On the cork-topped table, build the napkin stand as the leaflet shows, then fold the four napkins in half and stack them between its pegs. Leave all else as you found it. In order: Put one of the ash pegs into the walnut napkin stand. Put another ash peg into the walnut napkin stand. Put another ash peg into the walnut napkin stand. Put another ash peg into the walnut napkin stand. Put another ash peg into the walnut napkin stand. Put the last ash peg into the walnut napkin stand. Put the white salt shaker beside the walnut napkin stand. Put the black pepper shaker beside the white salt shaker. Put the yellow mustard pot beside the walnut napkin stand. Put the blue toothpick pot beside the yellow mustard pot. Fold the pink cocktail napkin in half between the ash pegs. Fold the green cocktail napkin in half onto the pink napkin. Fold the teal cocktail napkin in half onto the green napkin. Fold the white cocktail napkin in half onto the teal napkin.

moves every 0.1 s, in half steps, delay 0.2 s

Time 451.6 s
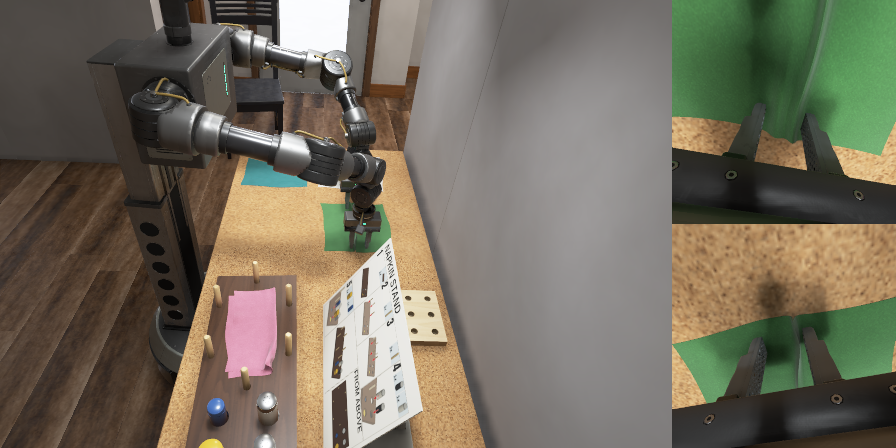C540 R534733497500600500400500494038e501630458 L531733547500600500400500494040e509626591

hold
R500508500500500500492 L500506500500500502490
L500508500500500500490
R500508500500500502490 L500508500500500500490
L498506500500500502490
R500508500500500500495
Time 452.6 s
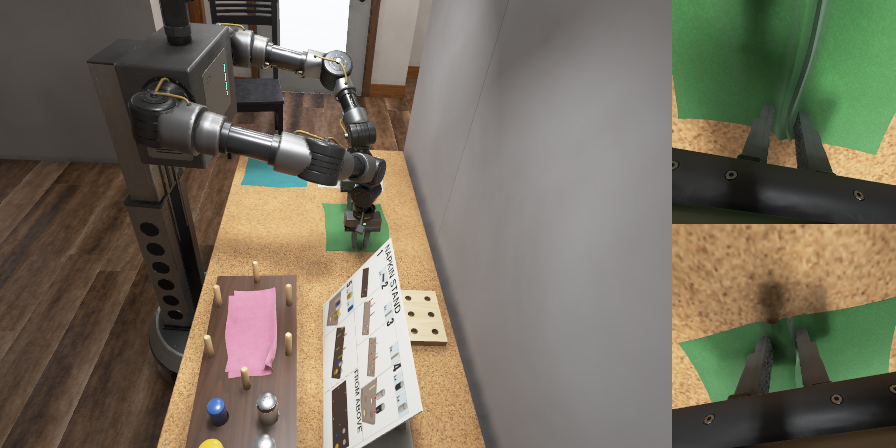C540 R535733497500600500400500494025e501630458 L532733547500600500400500494023e509626591

R498508500500500502490
R500508500500500500503 L498506500500500502490
L498506500500500500495
L496508500500500502503
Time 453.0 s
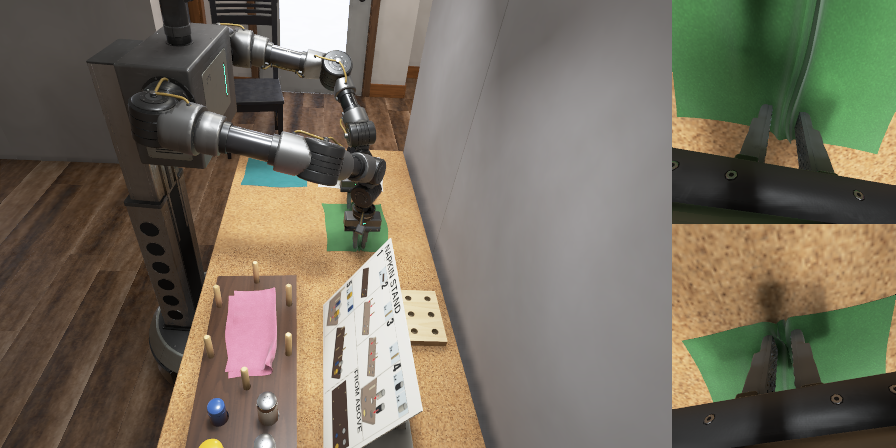C540 R534733497500600500400500494016e501631458 L531733547500600499400500494022e509627591

hold
R498508498500500502492 L498506500500500502493
hold
R498508498500500502492
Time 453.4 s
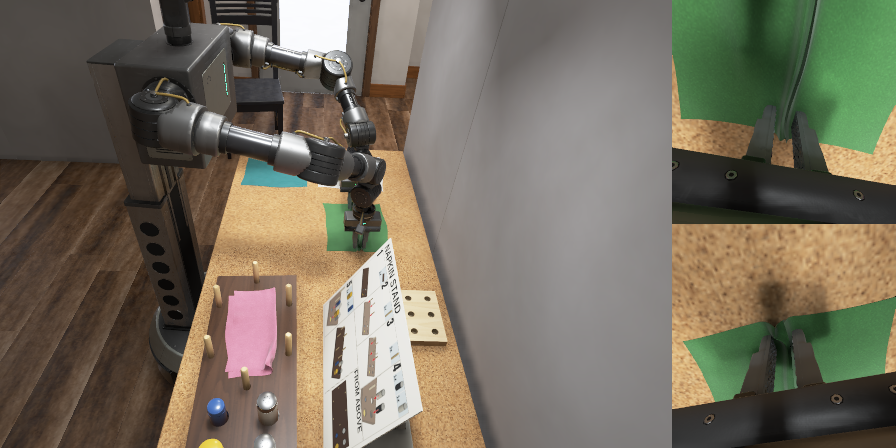C540 R535733497500600500400500494018e501630458 L531733547500600500400500494019e509627591

L498508500
R498508500500500500495 L498508500500500500496
hold
R500508500500502500503 L498506500500500502503
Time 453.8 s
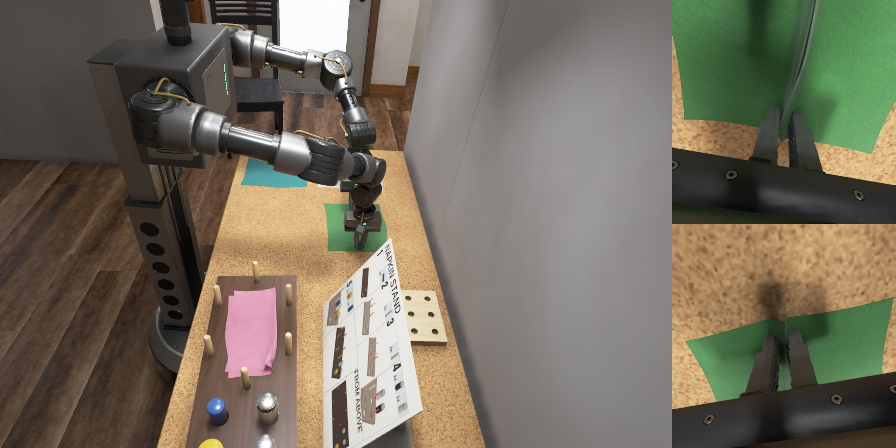C540 R534733497500600500400500494006e501630458 L532733547500600500400500494006e509627591

hold
R500508498500500502495 L500508500500500502495
hold
hold
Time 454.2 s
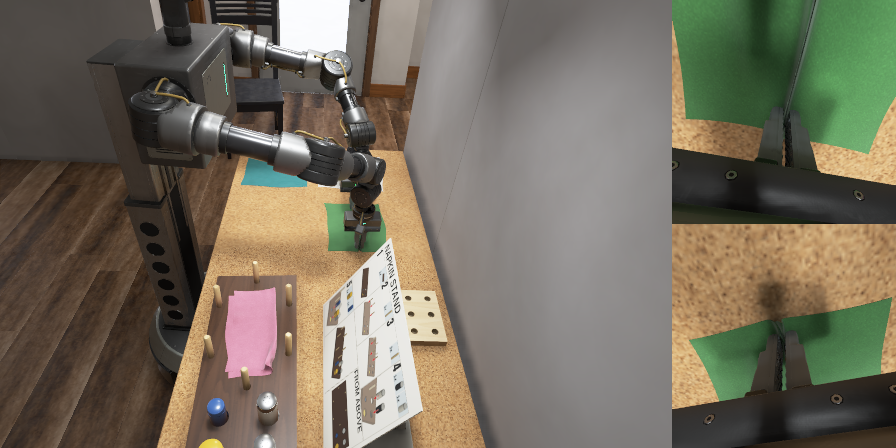C540 R534733497500600500400500494006e501631458 L531733547500600500400500494007e509627591

hold
L500506500
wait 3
R500506500 L500504500
R500502500502502500500 L500500500498498500500
R500494498 L500492500
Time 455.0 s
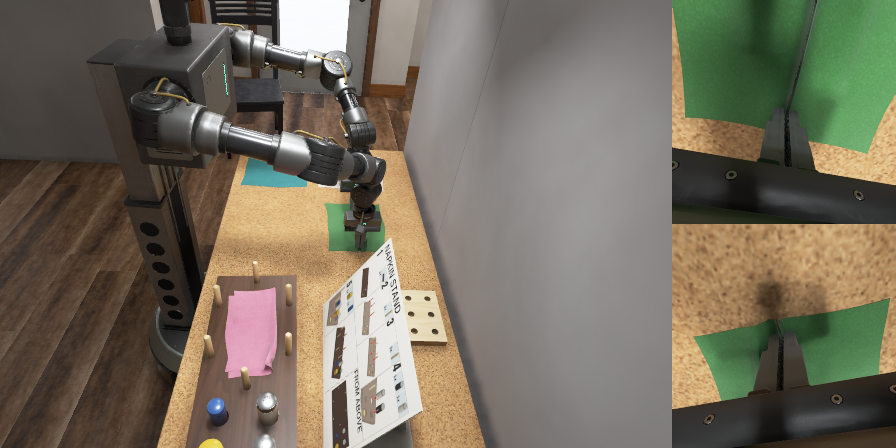C540 R534733497500600500400500494002e501631458 L531733547500600500400500494003e509627591

R500484498 L500482502
R498470498 L500470500
R498462500 L498462500
R500456500 L498456500
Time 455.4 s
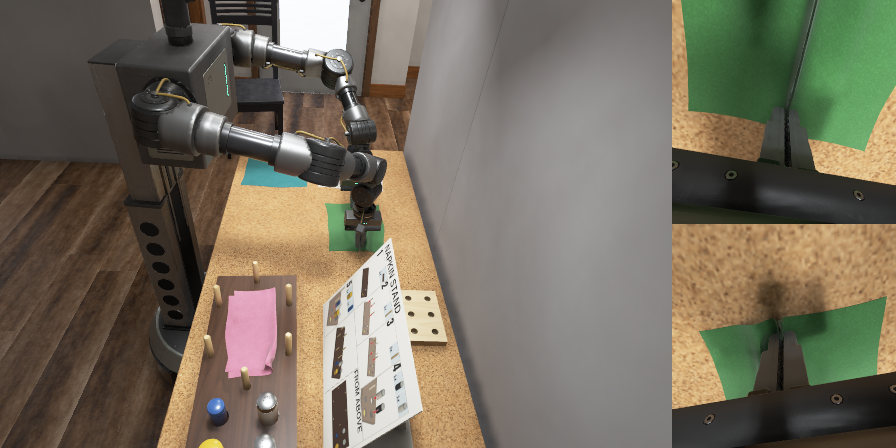C540 R534731497500600501400500494002e501630457 L532731547500600499400500493003e509626592

R500454500 L500454502
R500452500 L500452502
R498452500 L500452502
R498452498 L496452498
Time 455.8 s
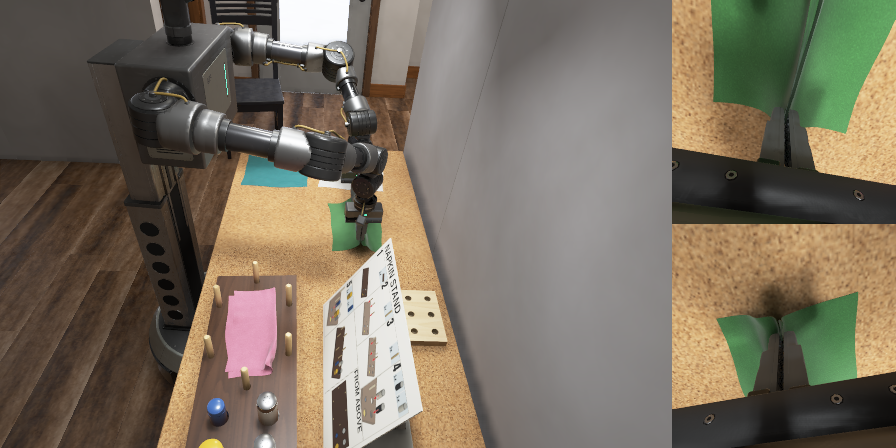C540 R534722497500600501400500494002e501623454 L531721548500600499400500493003e510618595

R494454498 L492454498
R492454498498498500500 L488456499
R488456499 L486456499500498500500e498464508
R486456499500498500500e499464486 L482456499500496500500
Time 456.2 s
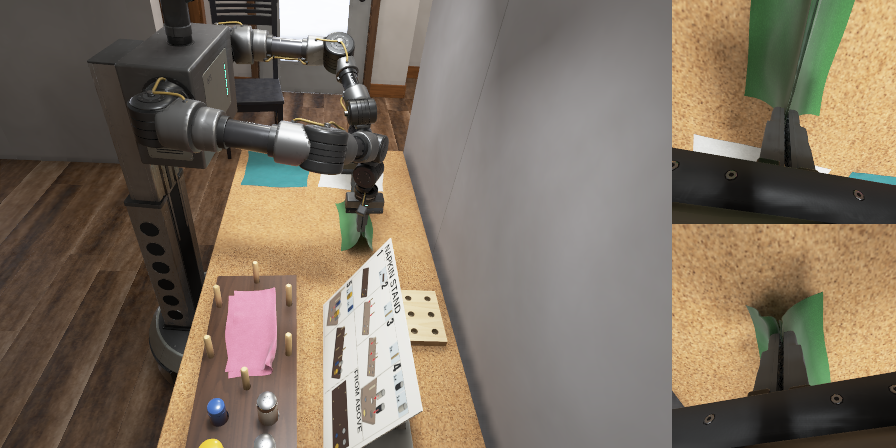C540 R533712497500600501400500494002e502617452 L530712547500600499400500493003e510612597

R484458497500496500500 L478456497
R484458495500496500500 L474458495500496502500
R480464495500496502500 L470464495502496502500
R480464495500494502500 L470464495502494500500
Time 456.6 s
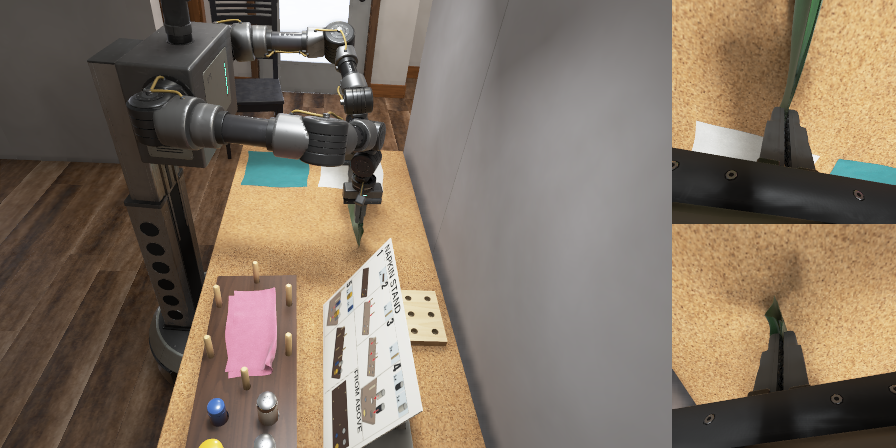C540 R531704496500600500400500492002e501610449 L526704547500600499400500491003e510605598

R480464495500492500500e495466486 L470464493500492500500
R478466493500492500500e494454490 L466466491500492500500
R478468491500492500500 L464468490500492502500
R478468491500492502500 L462468490500492502500
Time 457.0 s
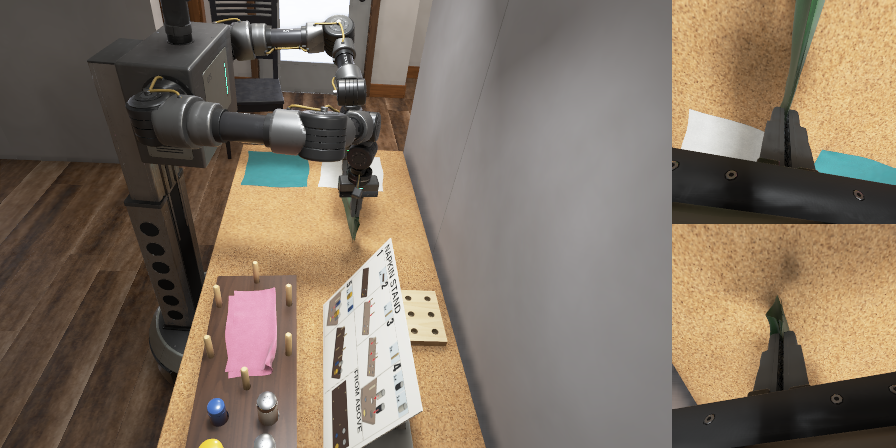C540 R527698495500600500401500488002e501607446 L521698546500600499401500487003e509602599

R480468491500490500500 L462470490500490502500
R480470491500490500500 L461470488500490500500
R478470491498490500500 L461470488500490500500
R478470491498490502500 L462468490500490500500
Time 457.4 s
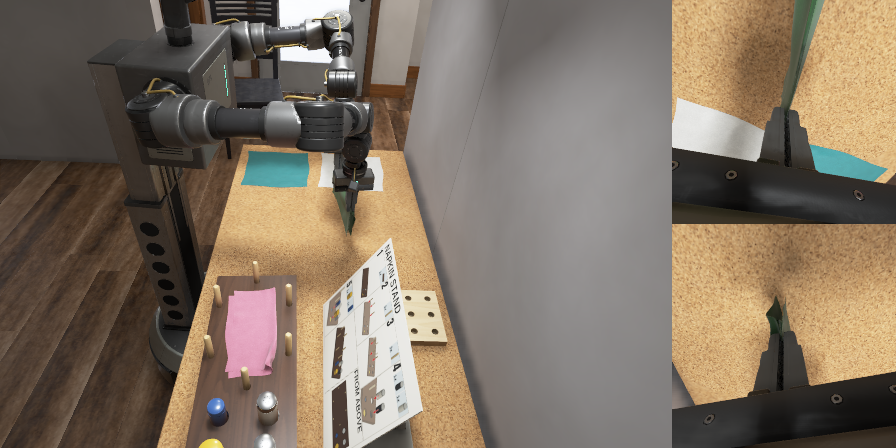C540 R523691494500600501402500481002e499599442 L513691543500600499402500480003e509598600

R478470491500490500500 L462470490500490500500e493466488
R478470493500492500500 L461470488500492500500e489450478
R478470491500492500500e490464492 L461470488502492502500
R480470491500492500500e488456497 L463470488500492502500
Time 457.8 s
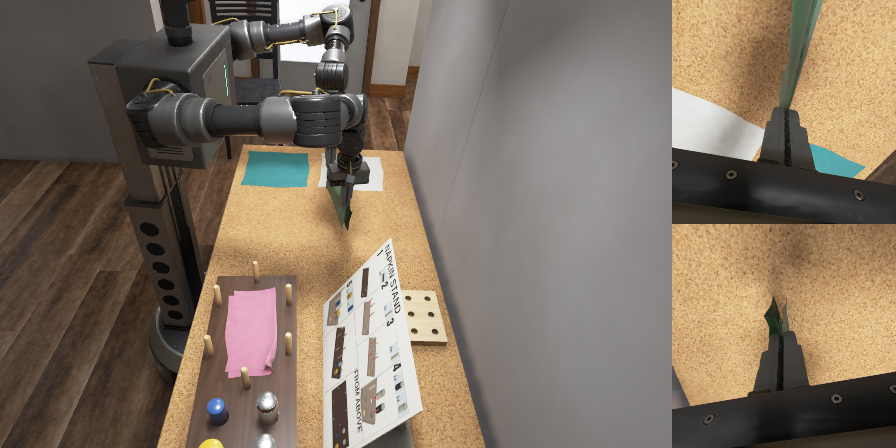C540 R518686492500600500403500475002e497594439 L506686541501600499403500474003e507592597

R482472493500492500500e488460495 L468474491500492500500
R484478497500492502500e490472494 L474480493500492500500
R488482497 L478482495
R492488496500496500500 L486488495500496502500
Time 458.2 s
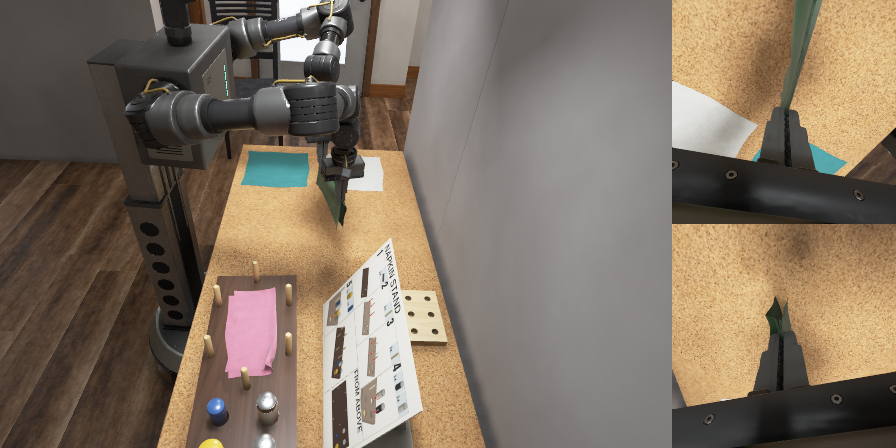C540 R515680491500600500404500470002e495587438 L499680539500600499405500469003e506586595

R494492496 L490492496
hold
hold
L500500500
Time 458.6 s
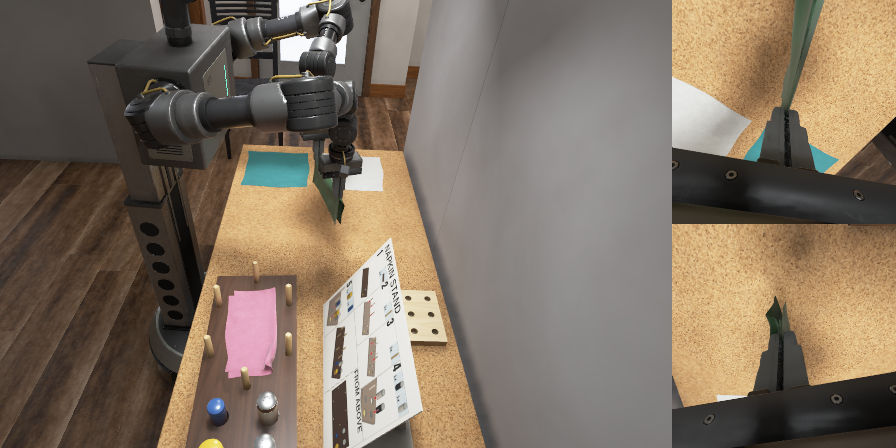C540 R513679490500600501405500469002e494585437 L497679539500600499405499468003e506585595

hold
hold
hold
hold
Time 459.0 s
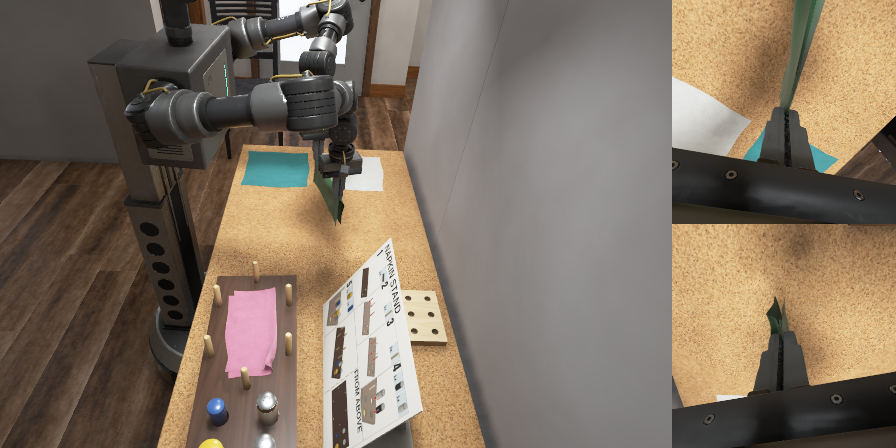C540 R514679490500600501405500469002e494585437 L497679538500600499405499468003e506585594

hold
B500500495
B500500486
B500500473
B500500461
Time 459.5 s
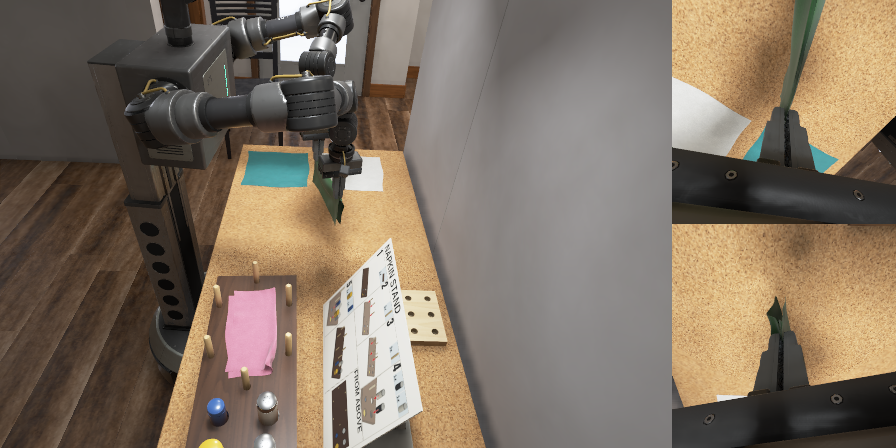C540 R513679490500600500405500470002e493585436 L497679538500600499405499469003e507585593

R500500494 B500500451
L498500496 B500500442
R497500496 B500500434
B500500427
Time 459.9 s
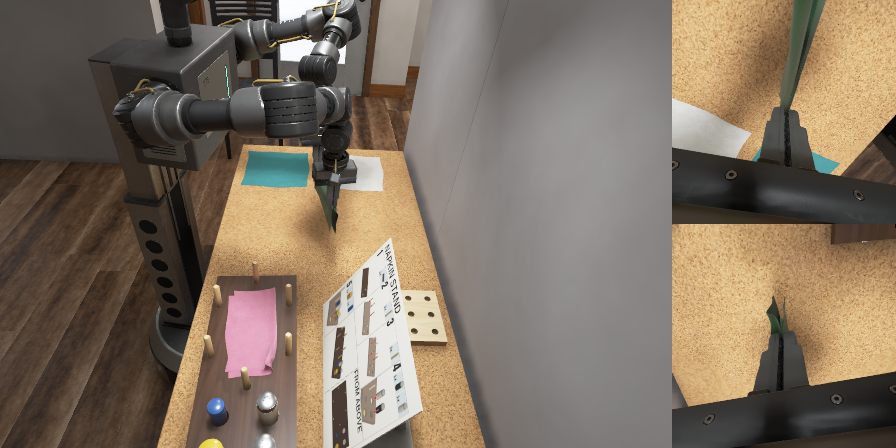C540 R507679475500600501402500481002e479585423 L498679525499600499402499480003e514585577

L500500498 B500500424
B500500420
B500500418
L498498501 B500500420
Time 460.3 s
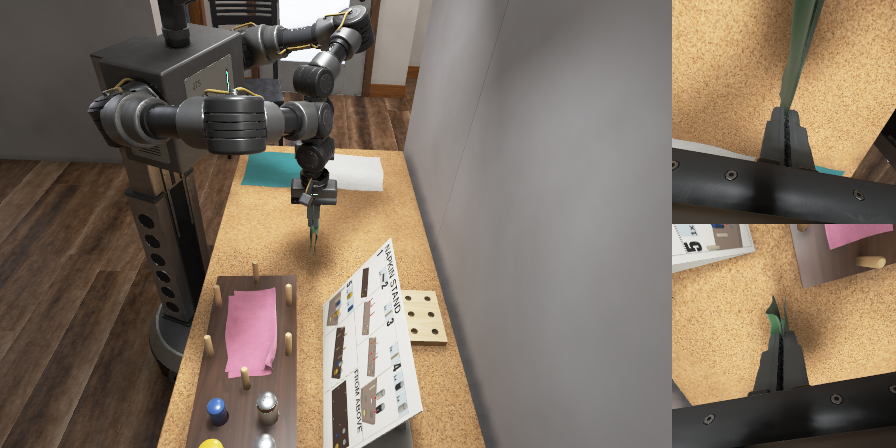C540 R495679455500600501400500499002e460585411 L495679506499600499400499498003e520585557

B500500422
B500500426
B500500431
B500500439
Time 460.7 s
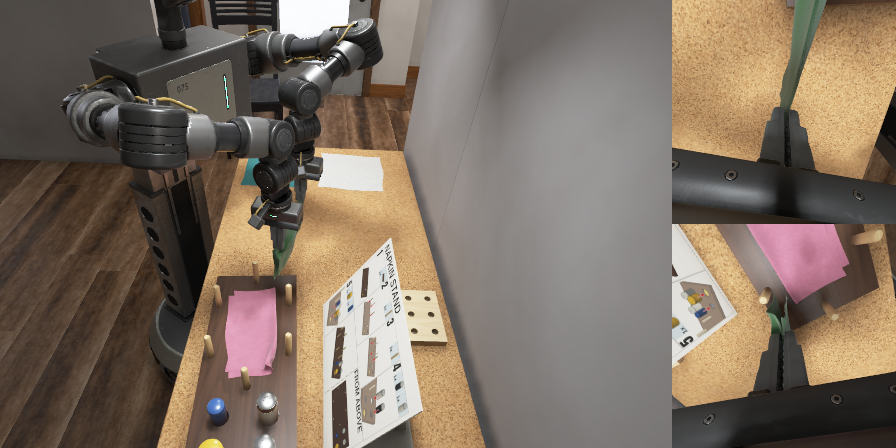C540 R475679434500600501403500523002e430585398 L486679483499600500402499522003e522585527

B500500447
B500500458
R503500503499500501500 L503500503 B500500469
B500500480
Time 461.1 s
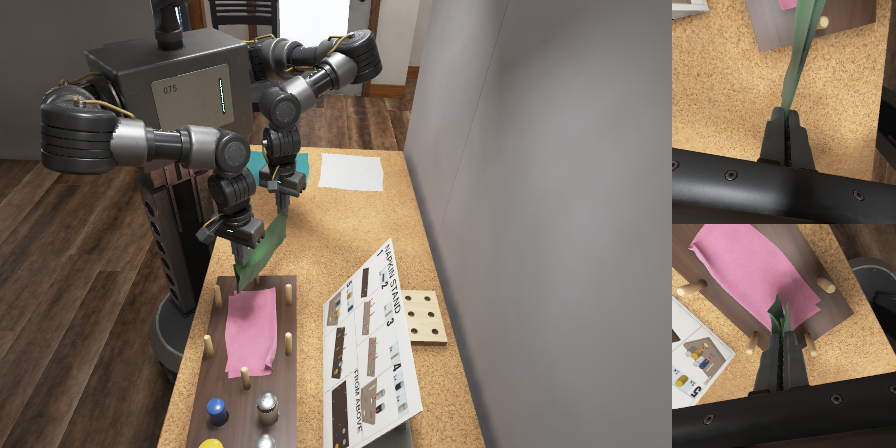C540 R454679420500600501409500542002e401585394 L474679466499600500409499541003e518585500

hold
L502500504
hold
R501498501
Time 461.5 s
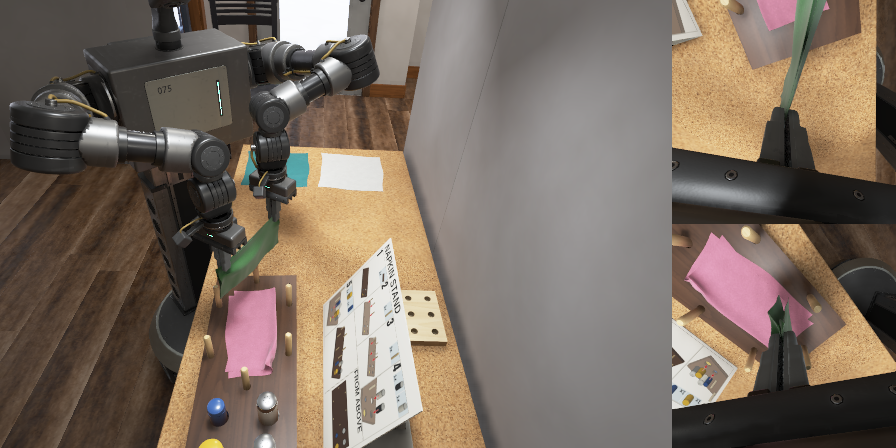C540 R448679417500600500411500546002e397585394 L471679462499600500411499545003e517585495

L500500500
hold
hold
hold
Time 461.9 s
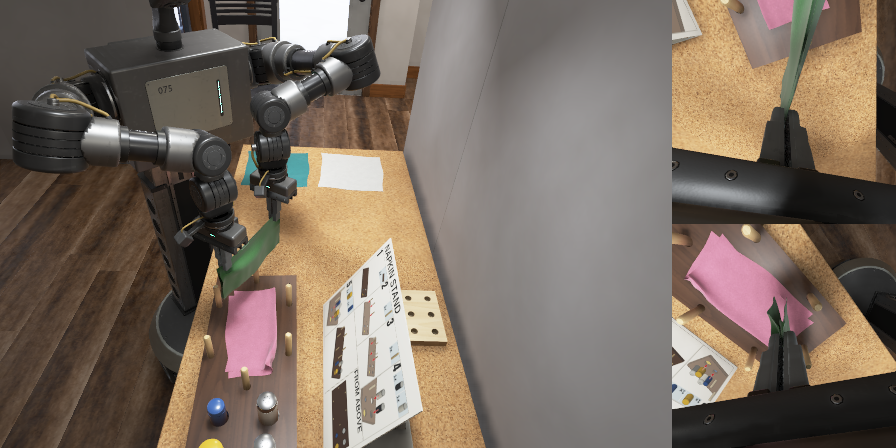C540 R449679417500600500411500546002e397585394 L472679462499600500411499545003e518585495

hold
hold
hold
hold
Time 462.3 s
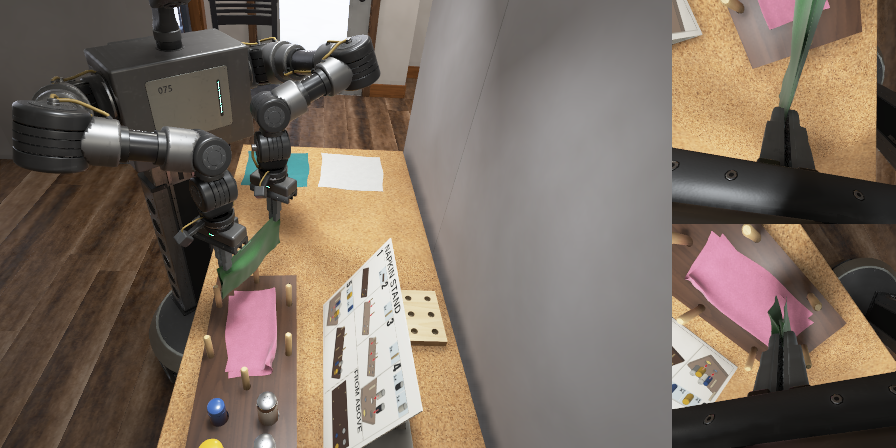C540 R449679417500600500411500546002e397585394 L472679462499600500411499545003e518585496

hold
hold
hold
hold
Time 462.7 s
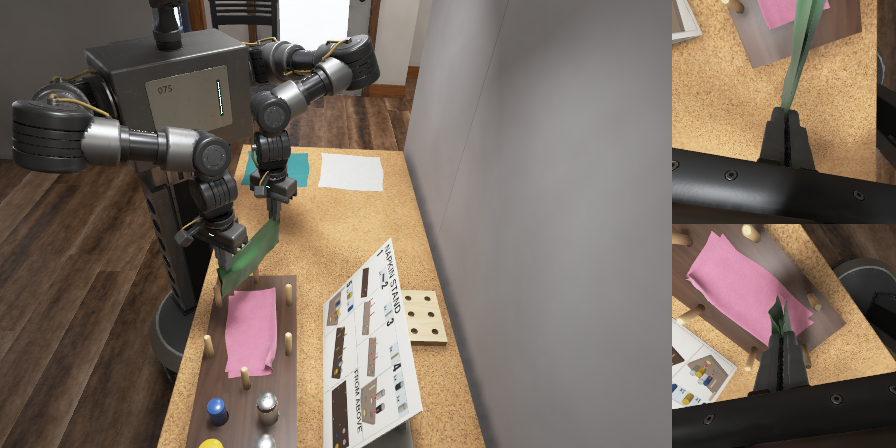C540 R449679417500600500411500546002e397585394 L472679462499600500411499545003e518585496

hold
hold
hold
hold
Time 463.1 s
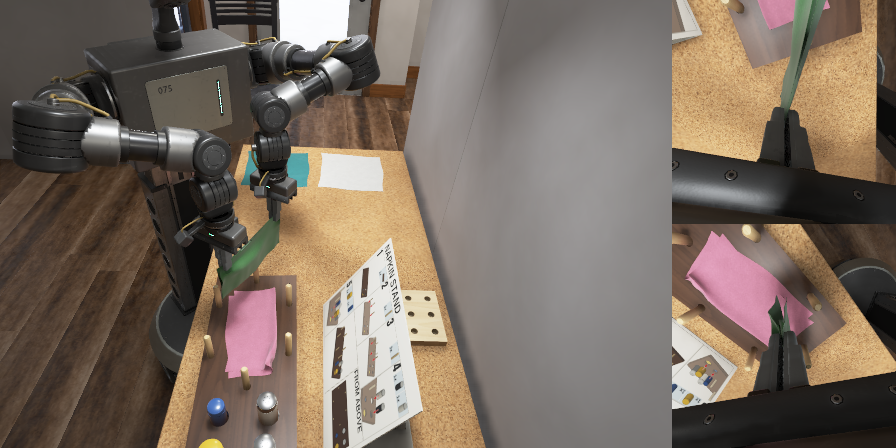C540 R449679417500600500411500546002e397585394 L472679462499600500411499545003e518585496

R500500497500498500500 L499500499
R501500493500496500500 L496500496500498500500
R502500486500492500500 L490500491501494499500
R502500477500490500500 L484500485501490499500
R504500469500484500500 L478500480500484500500
R505500461500480500500 L473500476500480500500
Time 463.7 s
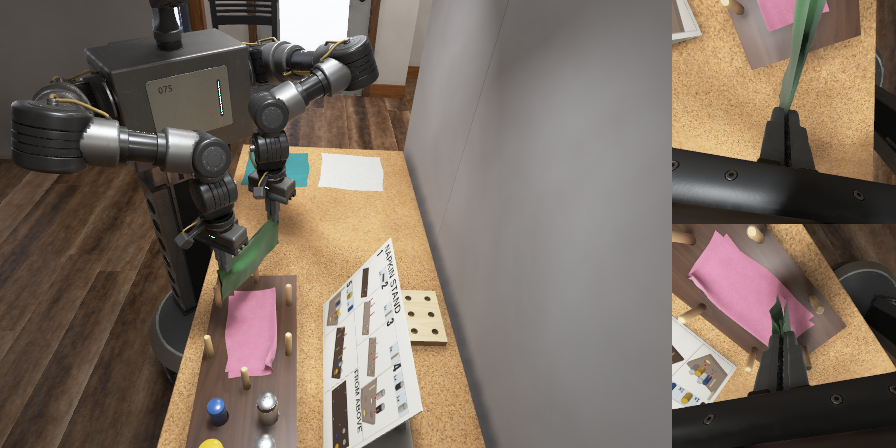C540 R449679415500600500409500542002e397585394 L470679461500600500409500542003e515586494

R508500456500478500500 L470498470500478500500
R509498454499476499500 L467498468500476500500
R509498451499476499500 L466498464500474500500
R510500453499474499500 L463500461499474499500
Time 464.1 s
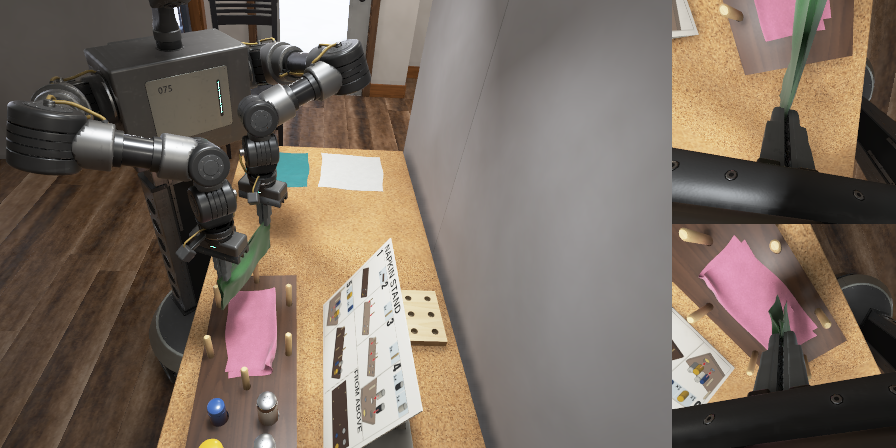C540 R450679407500600501404500528002e395585393 L465679456500600500404500529003e510587489

R509500454500474500500 L463500461499474499500
R509500457499474501500 L464500462499474499500
R509500457499474501500 L465500461499474501500
R511500458499474499500 L464500459499474501500e455502473
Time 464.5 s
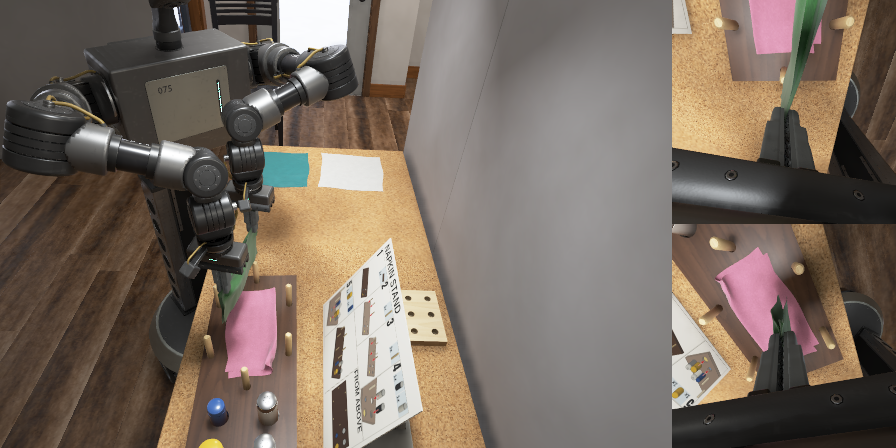C540 R452679398500600500401500512002e395585393 L457679448500600500401500511003e503588483

R506502457499476499500 L464502459500478500500
R501502457499480499500 L464502457500480500500
R486506458500488500500 L464506457
R477512460500494500500 L468512458500494500500
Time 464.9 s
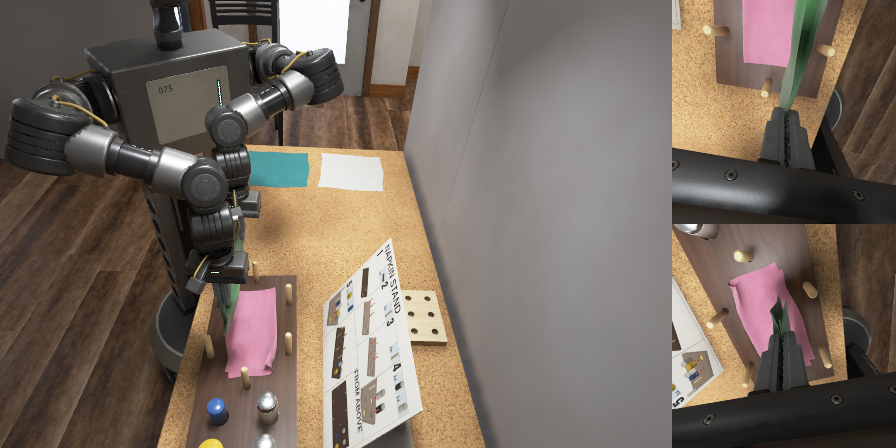C540 R453679391500600500400500497002e396585393 L452679441500600500400500498003e496588479

R476522467 L474522466499498499500
R482534475e490516491 L480532477
R489544488e498522493 L489544488
R496550496 L496552496
